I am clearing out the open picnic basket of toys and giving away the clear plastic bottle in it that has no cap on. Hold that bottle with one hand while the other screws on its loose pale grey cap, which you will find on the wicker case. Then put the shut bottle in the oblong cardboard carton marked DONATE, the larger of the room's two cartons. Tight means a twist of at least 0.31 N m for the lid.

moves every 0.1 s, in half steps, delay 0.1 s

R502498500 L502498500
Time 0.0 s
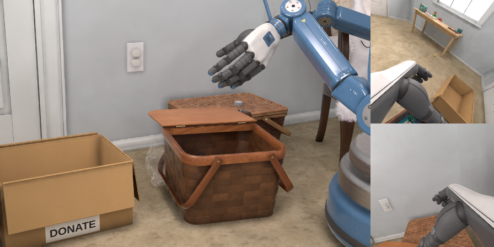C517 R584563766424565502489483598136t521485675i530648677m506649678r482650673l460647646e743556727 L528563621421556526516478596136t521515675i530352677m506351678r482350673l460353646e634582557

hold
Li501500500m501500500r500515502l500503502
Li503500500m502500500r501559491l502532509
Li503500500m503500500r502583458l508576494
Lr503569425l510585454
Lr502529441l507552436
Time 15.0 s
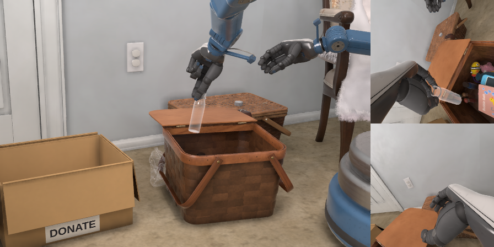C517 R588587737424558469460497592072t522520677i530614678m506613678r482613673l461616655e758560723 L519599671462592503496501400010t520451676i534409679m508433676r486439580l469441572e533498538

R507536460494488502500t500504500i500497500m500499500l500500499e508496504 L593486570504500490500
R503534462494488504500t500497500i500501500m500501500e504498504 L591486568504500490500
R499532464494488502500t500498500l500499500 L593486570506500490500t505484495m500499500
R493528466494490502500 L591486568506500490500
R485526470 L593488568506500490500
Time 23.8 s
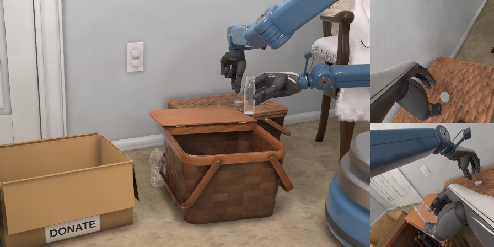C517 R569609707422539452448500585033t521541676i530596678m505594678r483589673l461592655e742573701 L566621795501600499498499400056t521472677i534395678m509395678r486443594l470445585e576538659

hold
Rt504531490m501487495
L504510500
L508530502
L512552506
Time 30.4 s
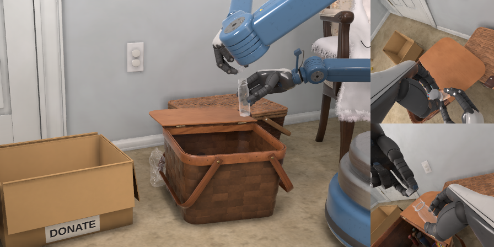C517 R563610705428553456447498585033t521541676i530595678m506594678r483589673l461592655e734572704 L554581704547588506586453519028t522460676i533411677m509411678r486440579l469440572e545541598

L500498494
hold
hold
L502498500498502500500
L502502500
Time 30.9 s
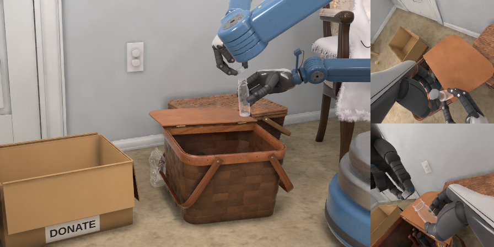C517 R563610704428553456447498585033t521541676i530595678m506594678r483589673l461592655e734572704 L554581703547588505585454524028t522460676i533411677m509411678r486440579l469440572e543539597

L502516500500500498500e492490494
L502528500e484482488
Rt504531490 L500530498e484482490
L504522500e490488494
L508510500e492488496
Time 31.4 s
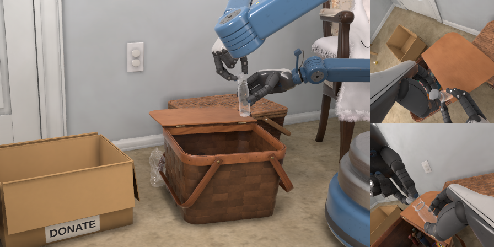C517 R563610705428553456447498585033t522540676i530595678m506594678r483589673l461592655e734572704 L554587703548588504585453524028t522460676i533411677m509411678r486440579l469440572e541536596

L514500500e492488500
L516496500e492488500
L516496498500500502500e492488502
L514496498500500506500e490486502
L512496498502498514500t502466488m499519492r499499500e490484506
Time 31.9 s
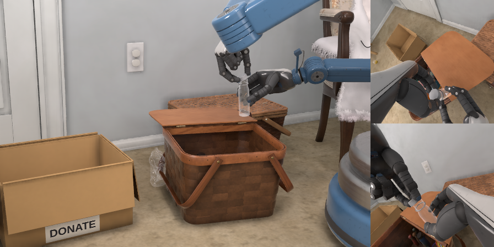C517 R563610704428553456447498585033t521540676i530595678m506593678r483589673l461592655e734572704 L557588703547588504585454524028t522460676i533411677m509411678r486440579l469440572e538533595

L512498500500498524500e490482514
L514500498501498534500e488476524
L514500500501498538500e491476532
L512502500501498536500e493480534
L506504500500500524500e498490526
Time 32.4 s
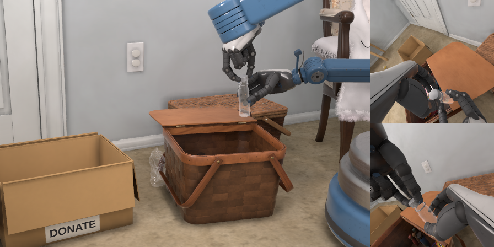C517 R563611704428553456447498585032t521540676i530595678m506593678r483589673l461592655e734572704 L559588703522597507594477525028t521460676i533411677m509411678r485439579l469440572e535527599

L500506500
L496504498498500502500
hold
hold
L502502500502500500500
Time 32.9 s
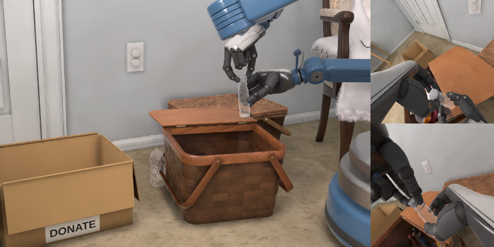C517 R563611704428553456447499585032t521540676i530595678m506593678r483589673l461592655e734572704 L558589703515599507595484525027t520460676i533412677m508411678r485439579l469440572e535525602

L500498494514498498500
L500494488526496496500
L498496486526496496500
L500498494520498498500
L502498502510498498500
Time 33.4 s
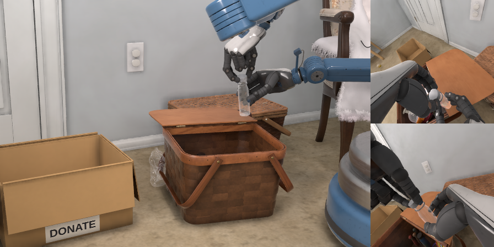C517 R563610704428553456447498585032t522540676i530595678m506593678r483589673l461592655e734572704 L558588702517596522594478525027t520460676i533411677m508411678r485439579l469440572e533525593

L502498506
L500498508494500502500
L502498508484502504500
L504498510476504504500e507500562
L506500512472504505500e505490574
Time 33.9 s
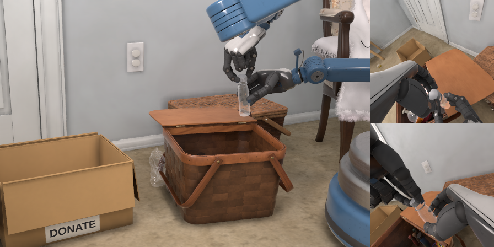C517 R563610704428553456447498585032t522540676i530595678m506593678r483589673l461592655e734572704 L558588704516597518595479525027t520460676i533411677m508411678r485439579l469440572e534526594

L504500508478502504500e501484560
L502500502486502504500e499484536
L500500496496500502500
L502500494504500500500
hold
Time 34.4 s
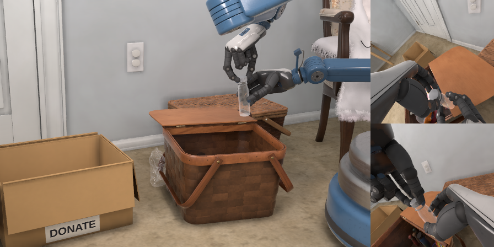C517 R563610704428553456447498585032t522540676i530595678m506593678r483589673l461592655e734572704 L559589704514599505595485526027t520460676i533411677m508411678r485439579l469440572e534522605

Lt504466488i498515495m499520491
hold
hold
L500502500
L502508500
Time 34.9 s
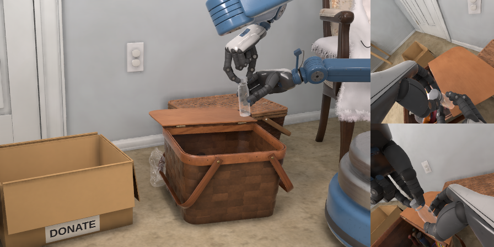C517 R563610705428553456447498585032t522540676i530595678m506593678r483589673l461592655e734572704 L559590704514599506595485525027t521460676i534412677m508411678r485439579l469440572e533523604

L502508500
L502504500500504500500
L502502500504522502500
L502502498506544502500
L502502498510568504500e471460439
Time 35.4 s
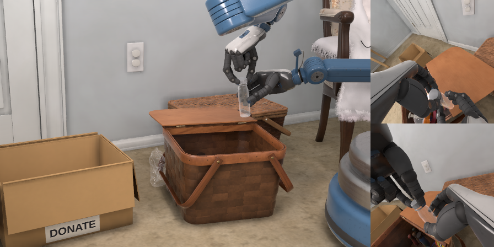C517 R563611705428553456447498585032t522540676i530595678m506593678r483589673l461592655e734572704 L559591704514599506598485516027t521459676i534412677m508411677r485439579l469440572e533522602

L502502498512584504500
L500502496514592504500
L500502496516592504500
L502502496516592504500e480442408
L502504496516590504500
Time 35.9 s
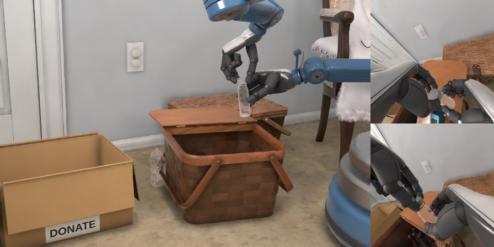C517 R563611705428553456447499585032t522540676i530595678m506593678r483589673l461592655e734572704 L559591704514599504582491443027t522460676i534412677m508411677r485439579l469440572e527511584

L500502496516584502500
L500504496514578500500
L500504496514570500500
L502504496512558500500e494468484
L500502496510548500500
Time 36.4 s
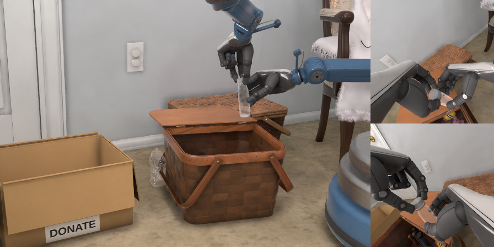C517 R563611704428553456447499585032t522540676i529595678m506593678r483589673l461592655e734572703 L559591704513599505525502403027t522460676i534412677m508412677r485439579l469440572e524499569

L500502498508546500500
L500504496508544500500e492472510
L500504498506540500500
L500504498506538500500
L502502498504536500500
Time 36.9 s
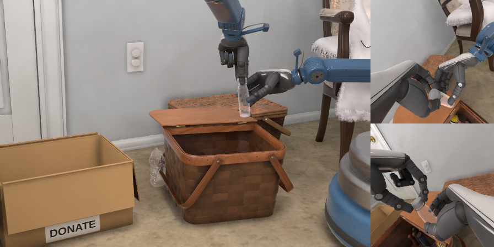C517 R563611704428553456447499585032t522540676i529595678m506593678r483589673l461592655e734572704 L559591704514599506486508401027t522460676i534411677m508412677r485439579l469440572e522491570

L500504496504536502500
L500504498504538502500t501466489m500518492e498502524
L502504498506542502500
L502502500506544502500
L502504498504544502500
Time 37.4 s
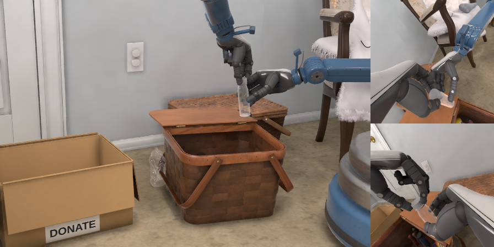C517 R563611704428553456447499585032t522540676i530595678m506593678r483589673l461592655e734572703 L559591704514599507453513413027t522460676i534412677m508412677r485439579l469440572e521490574

L500502498504548502500
L502502498508562502500e503526552
L502502500510576504500
L502502500510586506500
Rt502531490i499479493m501488495 L502502500510590506500
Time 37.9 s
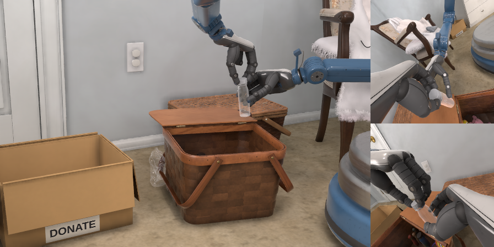C517 R563611705428553456447498585032t522540676i530595678m506593678r483589673l461592655e734572703 L559591703514599508414516451027t522460676i534412677m508412677r485439579l469440572e522496583

L500502500510592506500e514520608
L500502500508592506500
L500500502508594508500
L502502502508594508500e524506606
L502500502510592508500
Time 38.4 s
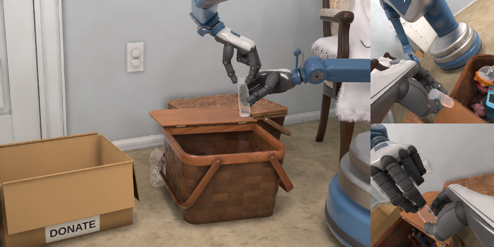C517 R563611705428553456447498585032t522540676i529595678m506593677r483589673l461592655e734572703 L559592703515598508406512531027t522460676i534411677m508412677r485439579l469440572e525501605

L502500502510592510500e522490588
L502500500510594510500
L502500502508592510500
L500500502508578508500e517490556
L500500502506564508500
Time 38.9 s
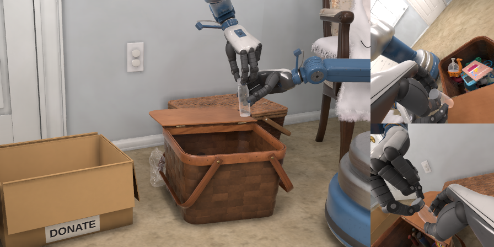C517 R563611705428553456448498585033t522540676i529594678m506592677r483589673l461592655e734572703 L559592703516598507458500591027t524460676i534411677m508412677r485439579l469440572e529499623

L502500502506552508500t496466488i497516495
L502500500504542506500
Rt500533489i499481494m500490497 L502500500504532504500
L502500500502526504500t493466488m501516493
hold
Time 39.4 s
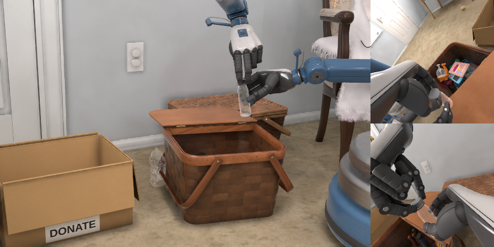C517 R563611705427553457448498586033t524538677i528594677m506591676r483589673l461592655e734572702 L559592703515599507494494600027t527460676i534410678m507414677r485439579l469440572e530496628

Rt500534489i500479494m501490497l500499500 Lt492466488
Rr500498500l500498500
L502500502502502500500
hold
L502498500502504500500
L502498500502514502500
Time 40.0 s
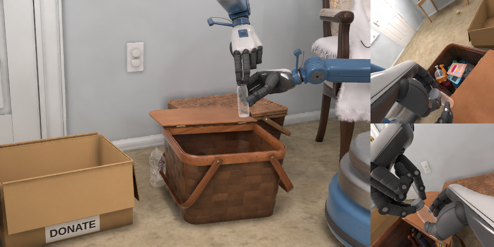C517 R563611705427553457448498585030t523541676i528594678m506590677r483587673l461590655e734572703 L559592703514599506498494600027t525460676i534410678m509412677r485439579l469440572e530496628

L502498502504522502500t492466488e502492510
L504500502504518502500
Rt499532490
L502500500502504500500
hold
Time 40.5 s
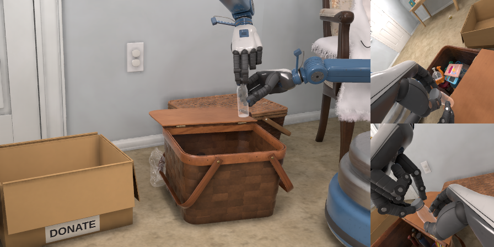C517 R563611705427553457448498586030t523541677i528594678m506590677r483587673l461590655e734572702 L559592703514599506508493599027t524460676i534410678m509412677r485439579l469440572e530495629

hold
Rt499524493i501484496m501493498
Rt500508498i500494499m500497499 Lt491466488m500516493
Rt500499500i499500500m500501500
Ri499501500r500501500l500501500
Rt501495501i500502500r500502500l500502500 Lt503468489i497514496m498520492
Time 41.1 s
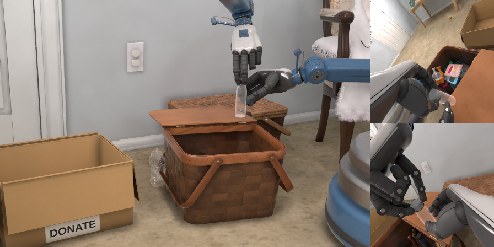C517 R563610705427553457448498585026t521544676i528594678m506589676r483587673l461590655e734572703 L558592703514599506509493599027t515459676i534412677m510409678r485439579l469440572e530495629

Rm500502500
Rt501496500i501502500m500503500r500504500l500504500 Lt509468489i498512496m499521491
Rt500492500i501507500m500508501r500509500l500508500
Rt499490500i502512500m500513501r500513500l500514500 Lt509467489m499521491
Rt499491500i502512500m500515501r500513500l500513500
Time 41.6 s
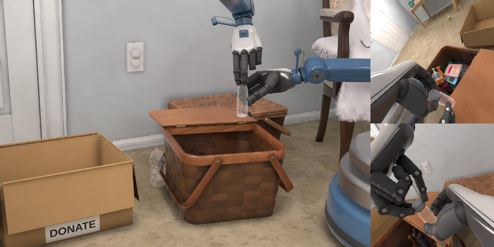C517 R563610705427553456447498585040t523536677i528600678m506596677r483593673l461596655e734572703 L559592703514599506509493599027t514459676i534413677m510409678r485439579l469440572e530495629

Ri501505500m500508500
Rt500498499i500499500m500501500 Lt508467489i497513496
R504498502t500498500i500498500r500502500l500502500
R520494512t500497500i500501500m499500500r500503500l500503500 Lt509467489
R540488523i500501500m500501500l500503500e537486533 L498496498500498500500
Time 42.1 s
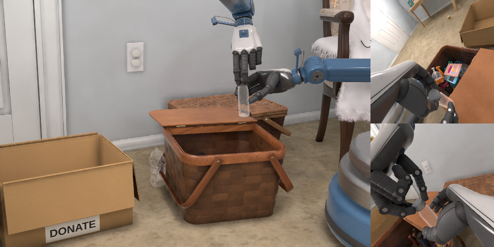C517 R563610705428553456447498585059t521527677i530608678m506607678r482606673l461609655e734572704 L559592704514599506510492599027t516459676i534413677m509410678r485439579l469440572e530495629

R561480537i500499500 L484496486504480500500
R573474543i500499500 L463496473508460498500i497515495
R579466545 L443496457512440496500
R577460545 L431494449516426496500e466494387
R563464537 L425494443518418496500e468488373
